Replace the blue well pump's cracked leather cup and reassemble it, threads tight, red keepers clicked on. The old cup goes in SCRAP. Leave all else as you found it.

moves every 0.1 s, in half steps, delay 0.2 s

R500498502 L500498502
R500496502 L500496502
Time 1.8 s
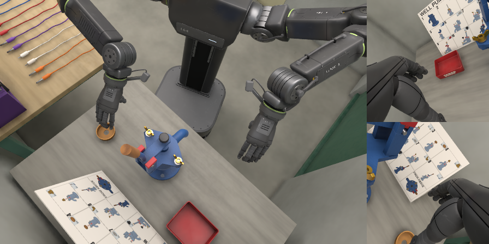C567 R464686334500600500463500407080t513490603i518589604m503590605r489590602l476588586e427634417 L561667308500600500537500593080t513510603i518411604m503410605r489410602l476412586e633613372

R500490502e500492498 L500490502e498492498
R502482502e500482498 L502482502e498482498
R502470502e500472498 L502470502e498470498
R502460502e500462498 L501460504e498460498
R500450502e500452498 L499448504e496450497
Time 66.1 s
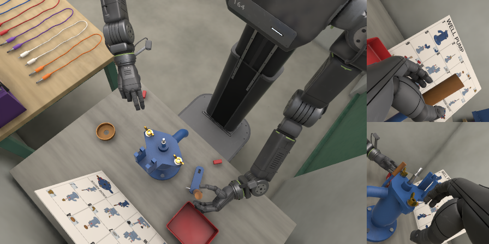C567 R482677343515594468519466408049t513508605i520570605m506570605r491534555l482533550e461610443 L533706274405485528531475592043t513489604i517433605m503433605r489432602l477430592e608663334

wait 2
L513500498
L525502495
L547504486
L564502481
L573480477
L571456479
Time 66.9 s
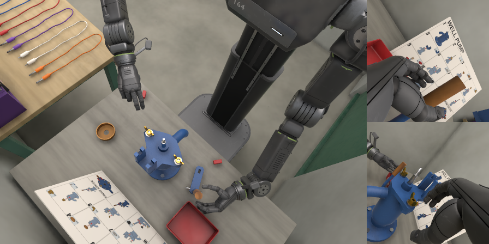C567 R482677343515594468519466408049t513508605i520570605m506570605r491534555l482533550e461610443 L537707272405485528531475592044t513489604i517433605m503433605r489432602l477430592e611662333

L556440484
L540440491
L523456496
hold
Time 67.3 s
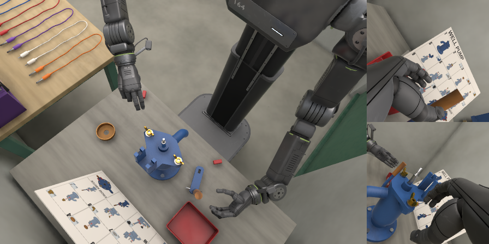C567 R482677343515594468519466408049t513508605i520570605m506570605r491534555l482533550e461610443 L548701269405485528531475592044t513489604i517433605m503433605r489432602l477430592e621661336

hold
hold
hold
hold
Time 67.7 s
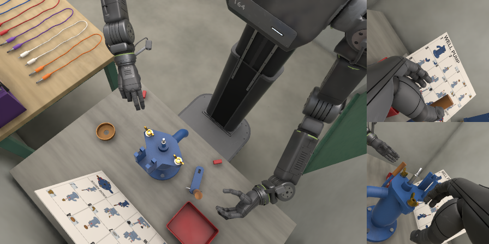C567 R482677343515594468519466408049t513508605i520570605m506570605r491534555l482533550e461610443 L549697269405485528531475592044t513489604i517433605m503433605r489432602l477430592e623661337

Li500498500
Lt500505501i499493501m500509496r500505499l500501500
Lt500513501i498486501m501522484r501519490l502514498
Lt500518499i496482498m501528468r502533471l505531487
Lt500516498i496486497m501520464r502527462l505534469
Lm501509474r502514465l503522462
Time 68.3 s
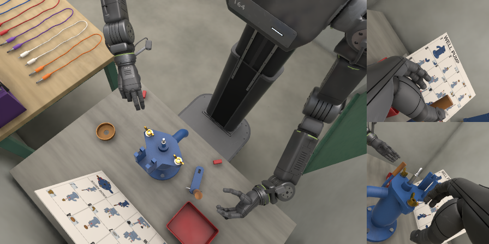C567 R482677343515594468519466408049t513508605i520570605m506570605r491534555l482533550e461610443 L549696269405485528531475592050t512497606i516422607m504448596r490445597l478439591e623661337

Lr501503480l501507474
Lm501501495l500501489
Lr500500497l501500496
Ll500499497
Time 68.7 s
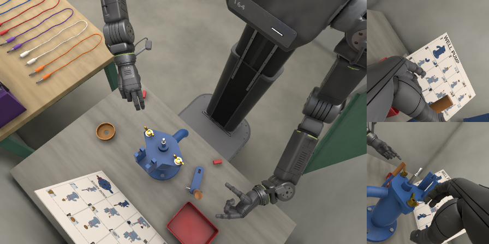C567 R482677343515594468519466408049t513508605i520570605m506570605r491534555l482533550e461610443 L549696269405485528531475592060t512510603i513411604m505463564r492466557l482468554e623661337

Rt500498500i500503501m499497499
Rt500493501i498509501m499486493 Ll500500499
Rt500487500i495514500m499470476
Rt500484499i494515498m500472466
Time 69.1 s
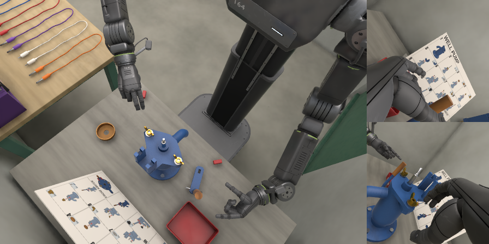C567 R482677343515594468519466408051t513506605i520574606m505566603r491534555l482533550e461610443 L549696269405485528531475592060t512510603i513411604m506463562r492466556l482467550e623661337

Rt500488498i495510498m501482467
hold
hold
Rm500499497
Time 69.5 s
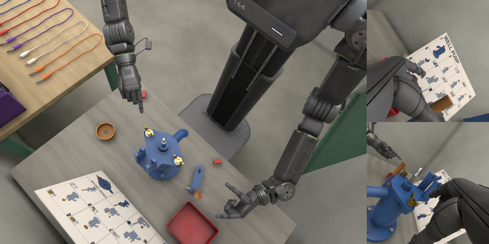C567 R482677343515594468519466408059t513490604i513588604m505537566r491534555l482533550e461610443 L549696269405485528531475592060t512510603i513411604m506463562r492466556l482468550e623661337

Rt500502501i500498501 Lt500498501i500507502
R502500498500498500500t500507501i500492501 L500496502498502500500t500493501i500513501
R503502496t500511501i500488501m500500499 L500494502492506499500t500488501i500516501e508496489
R504504489498496500500t500512501i500488500 L495488505485514495500t500488501i500512500
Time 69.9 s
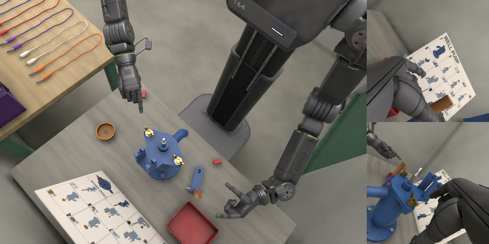C567 R482677343515594468519466408056t513491604i513584605m505536563r491534555l482533550e461610443 L549696269405485528531475592055t512509604i513418605m506463562r492466556l482468550e623661337

R505504483498494502500i500491499e492502478 L493482505477520492500i500504500
R506506477498492502500i500496500 L490476508472526489500i500502500
R507508475497490504500t499503498i499498500 L488472508468528488500t500497498
R507508475497490504500t500497499i500496500 L488472510466530488500t500503500i500504500
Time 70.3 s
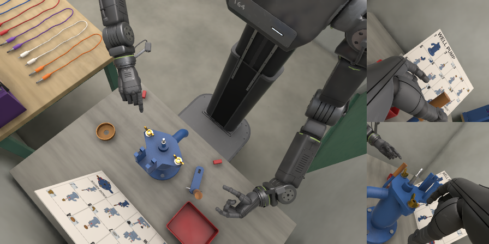C567 R482678340515594468522465409037t513504605i513571605m505536562r491534555l482533550e460610440 L548694270408492538539483591037t513496605i513428605m506463562r492466556l482468550e625660333

R507508475497490504500t500505500i500489499m500500498r500500499l500500499 L488470510466532488500t500495500i500511499m500500499r500500499l500499498
R507508475498492502500t500502500i499500500m500501500r500499500l501500500 L486470512466532488500t500498500i500499500m499500500r499500500l500500499
R509508473498492502500t500507500i500497500m500501500 L486470512466532488500t500499499i500497500r499500500
R507508473498492502500t500502500i500506501m500500501r500500501l500500501 L486472512466532488500t500499499m500500501r500500501l500500501
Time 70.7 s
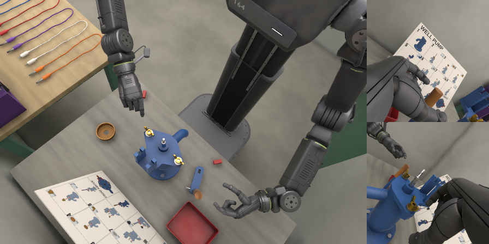C567 R483680336516593468527465411031t513506605i513565605m505537561r492534555l482533549e460614436 L546690272416508554553497584031t513494605i513436605m505463562r492466555l482467549e628658328

R507508473497490504500 L486472512466532488500i500498500
R507508475497490504500i500504500 L486470512466532488500t500498500
R507508475497490504500 L486470512466532488500
R507508475497492504500 L485470514466532486500
